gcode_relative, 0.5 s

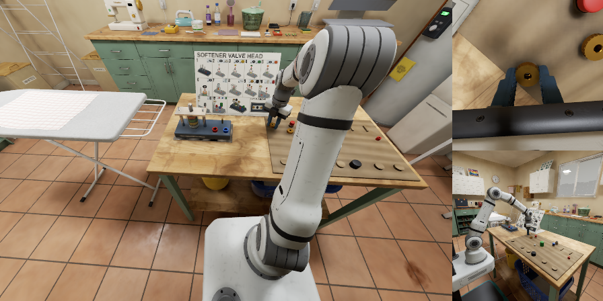R 562 -111 29, 0 0 -100, -69 -72 0, 29. Base. Camera 1 146 527, 63 -3 -77, -5 -100 0

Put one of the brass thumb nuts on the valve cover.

G91 G1 X-0.3 Y76.9 Z47.7 A-0.1 B0.0 C11.4 S0.5
